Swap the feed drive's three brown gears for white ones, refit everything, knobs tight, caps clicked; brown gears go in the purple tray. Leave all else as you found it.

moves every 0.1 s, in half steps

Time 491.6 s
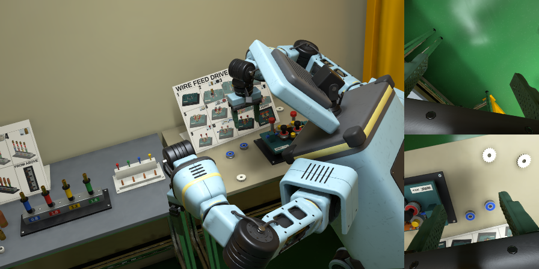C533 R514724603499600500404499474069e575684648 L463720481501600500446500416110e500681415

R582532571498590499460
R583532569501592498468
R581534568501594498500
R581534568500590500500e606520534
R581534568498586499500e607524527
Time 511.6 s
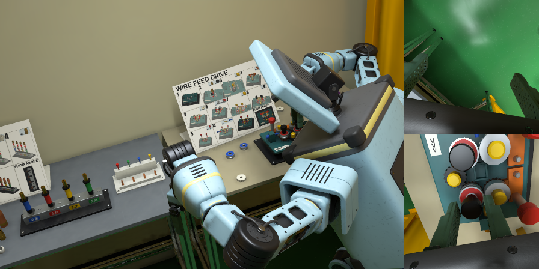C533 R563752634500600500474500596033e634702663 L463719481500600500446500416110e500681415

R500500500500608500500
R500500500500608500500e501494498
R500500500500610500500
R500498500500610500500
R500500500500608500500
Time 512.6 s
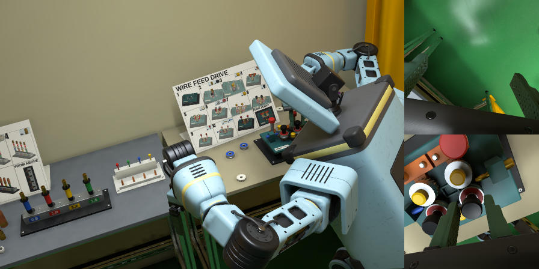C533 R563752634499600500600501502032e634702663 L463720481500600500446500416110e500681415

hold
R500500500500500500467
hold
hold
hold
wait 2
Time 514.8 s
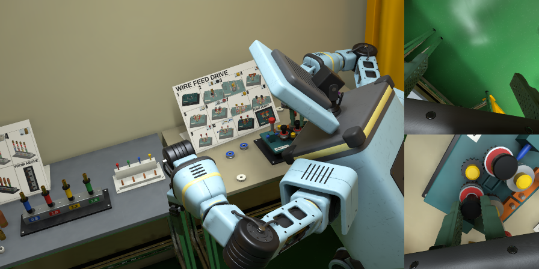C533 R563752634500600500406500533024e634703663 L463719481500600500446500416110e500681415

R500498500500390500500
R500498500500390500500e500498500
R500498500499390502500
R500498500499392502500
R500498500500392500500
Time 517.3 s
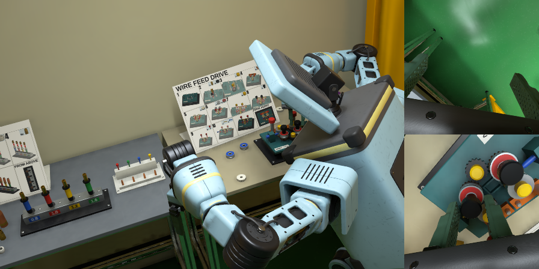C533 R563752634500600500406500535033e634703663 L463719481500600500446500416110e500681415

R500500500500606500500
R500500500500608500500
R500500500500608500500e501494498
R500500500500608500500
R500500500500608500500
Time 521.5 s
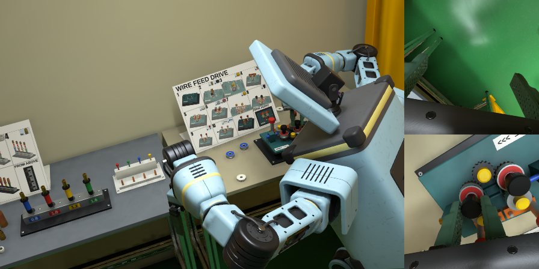C533 R563751634500600500401500487024e634704663 L463719481501600500446500416110e500681415

R500496500500390500500
R500496500500392500500
R500496500500392500500
R500494500500390500500e500498500
R500498500500398500500
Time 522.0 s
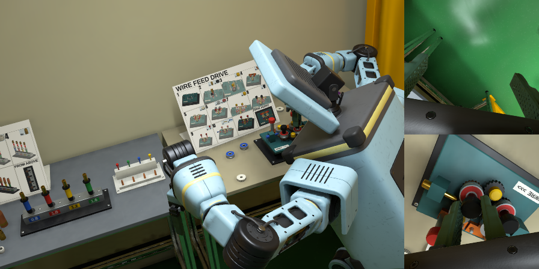C533 R563751634499600500459500409024e634703663 L463719481500600500446500416110e500681415

R500500500500436500500
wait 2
R500500500500500500500
hold
R500498500
R500488500
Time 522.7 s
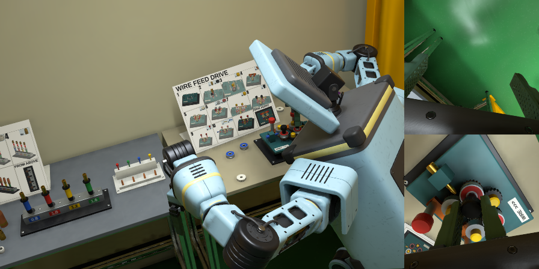C533 R563750634499600500487500401024e634704663 L463720481500600500446500416110e500681415

R497472497500502500500
R482456488500510500500
R462450474501518498500
R438462463501524498500e416458502
R421482452500528500500e402462498
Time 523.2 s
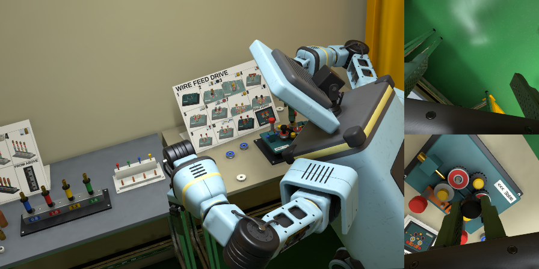C533 R555740629500600501475501403024e622697664 L463720481500600500446500416110e500681415

R416502448500530500500e394472492
R417518447499532502500e398484487
R420534449499534502500e406492483
R424546452499536502500e409500479
R425554456502534501500
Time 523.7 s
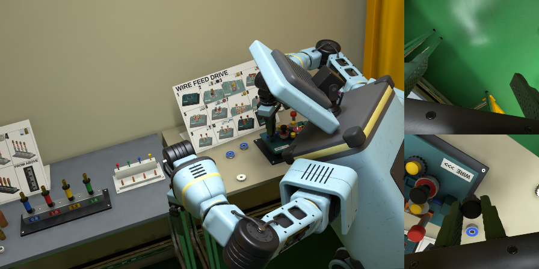C533 R533746616500600500446500416024e595693660 L463720481501600500446500416110e500681415

R431562458500534503500
R440570462500532503500
R451570471499528502500
R465558480499524502500
R479542488502520501500
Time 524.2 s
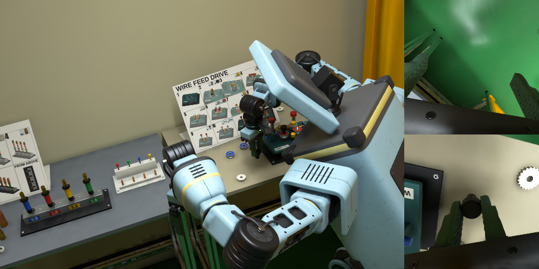C533 R518763606500600500425500434024e577700654 L463720481500600500446500416110e500681415

R491522495502512501500
hold
hold
hold
R500514500
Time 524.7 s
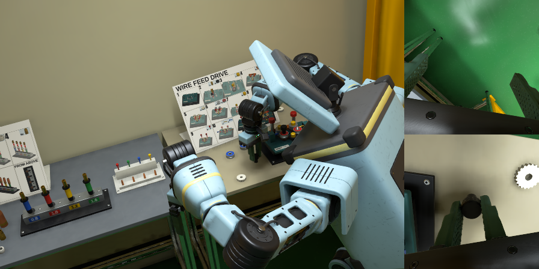C533 R516766606500600501422500438024e576701654 L463719481500600500446500416110e500681415

R500528497e497510500
R498532499e497512500
R500526500e497512500
R500520500e500508500
R500514500e502506501 Le500498500
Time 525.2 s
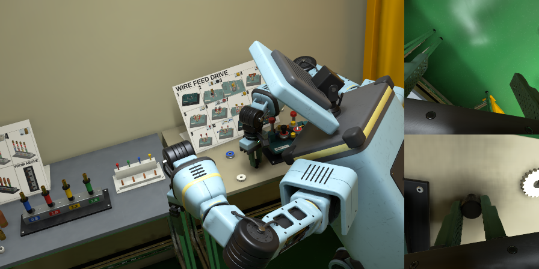C533 R517773606500600501422500438024e575704653 L463720481501600500446500416110e500681415

R499504502499500502500e502502501
R503506500e502502501
Re500498500
hold
hold
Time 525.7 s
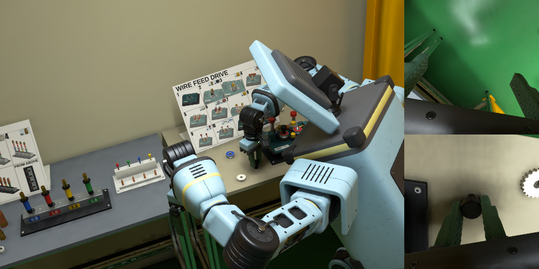C533 R516773606499600500422500438024e575704654 L463720481501600500446500416110e500681415

R502502501500500500514
R502502501500500500509
hold
hold
R498494499
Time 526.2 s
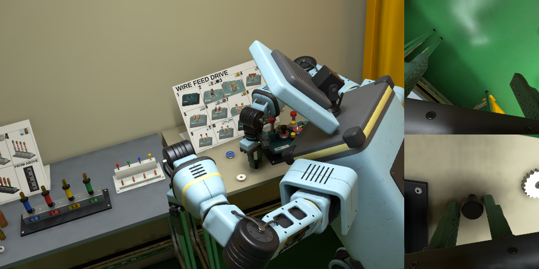C533 R516774606499600500422500438033e575704654 L463719481500600500446500416110e500681415

R500476500
R503452503500504500500
R518428512500512500500
R537414522500520500509
R557418535498528499500
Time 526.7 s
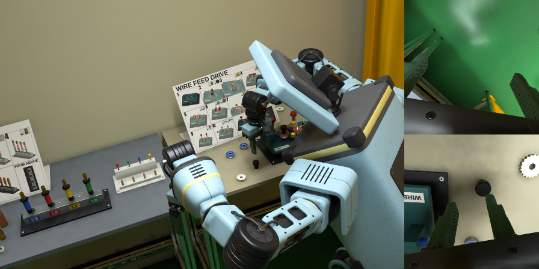C533 R522757609499600500415499447042e581697656 L463720481501600500446500416110e500681415

R570430543498534499500e584462526
R580444551500538500500
R586454556501540498500
R590468557500540497500
R592478558498540499500
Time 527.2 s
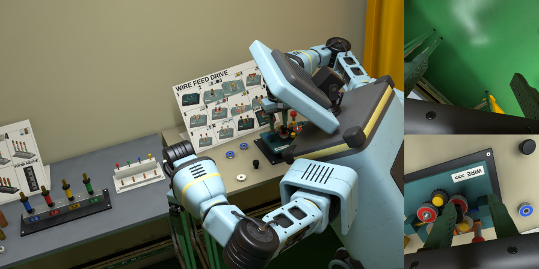C533 R545744623499600500402499480042e608693663 L463720481501600500446500416110e500681415

R590494557500538500500
R586508553501536498500
R567516541500530497500
R544518528498524499500
R520512513500514500500e529506495
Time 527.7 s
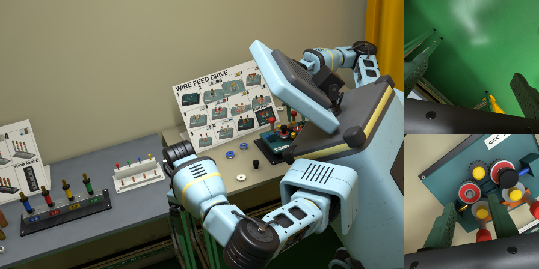C533 R563746634499600499400499508042e633700663 L463719481500600500446500416110e500681415

hold
hold
R500500500
R502504501
R502520501501500498500
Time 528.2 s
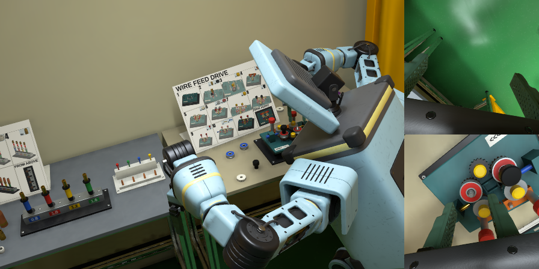C533 R563747634499600500400499509042e634700663 L463719481500600500446500416110e500681415

R501540498
R501550498
R500550500
R500536500
R500522500
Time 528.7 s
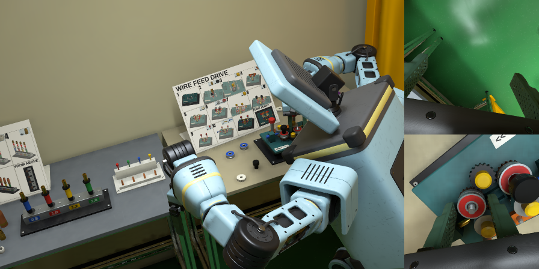C533 R563759634500600500400500509042e634704663 L463719481500600500446500416110e500681415

R500510500
hold
hold
R500500500500500500460
R500500500500500500460
R500500500500500500460
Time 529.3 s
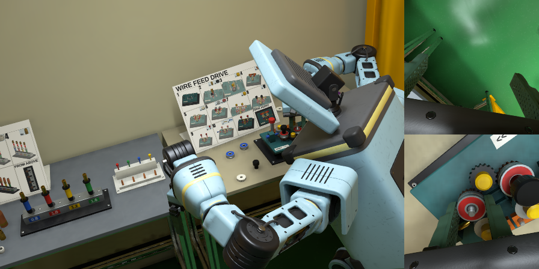C533 R563759634500600500400500509033e634704663 L463719481500600500446500416110e500681415

R500500500498500499490
R500500500498500499490
R500500500500500500490
hold
hold
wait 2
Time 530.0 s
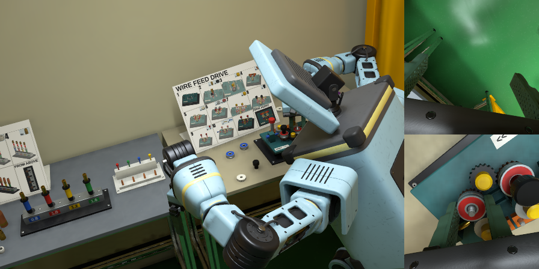C533 R563759634500600500400500509033e634704663 L463719481500600500446500416110e500681415

R500486500
R500468500
R500446500
R496432499e494470498
R474438494500504500500
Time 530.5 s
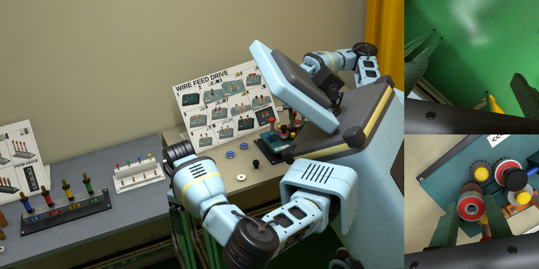C533 R563749634500600500400500509033e634701663 L463719481500600500446500416110e500681415

R449456487500510500500
R423474482501516498500
R407486479500518500500
R401500477500518500500
R401512477502520501500
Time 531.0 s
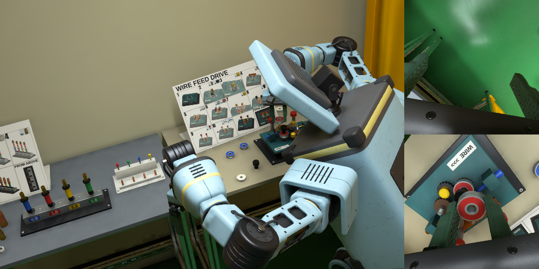C533 R542742629501600500403501522033e611692663 L463720481500600500446500416110e500681415

R404526477502522501500e406490483
R408538477499524502500e414496480
R415554481500522503500
R428568484502522501500
R443578488500520503500
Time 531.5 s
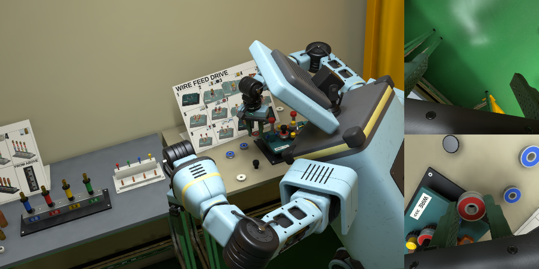C533 R518754624501600500409501542033e587694657 L463720481500600500446500416110e500681415

R458582492500518503500
R475568496500516500500
R487546497500514500500
R496522499
R500508500
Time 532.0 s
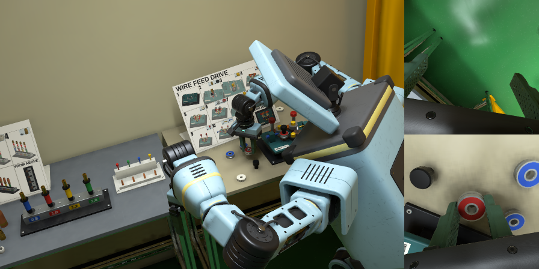C533 R511769622501600500416500554033e579701656 L463720481500600500446500416110e500681415

hold
hold
R500514500
R500528500
R500532500
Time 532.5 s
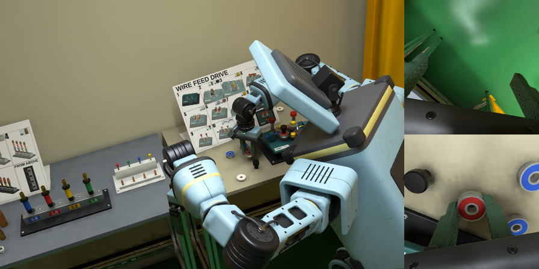C533 R511773622500600500416500554033e579703656 L463719481500600500446500416110e500681415

R500526500e500504500
R500518500
R500512500
hold
R500502500
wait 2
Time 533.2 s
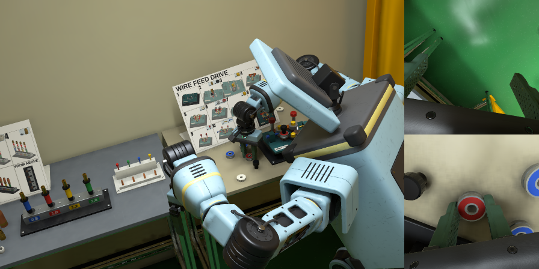C533 R512777622500600500416500554033e578704655 L463720481500600500446500416110e500680415

R500502500500500500514
R500502500500500500509
hold
hold
R500490500
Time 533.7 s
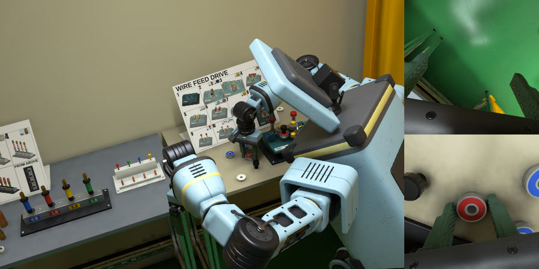C533 R512777622500600500416500554042e578704655 L463719481500600500446500416110e500680415

R500472500
R504446501500498500500
R517424504500494500500
R532414508500488500500
R547418512500486500500
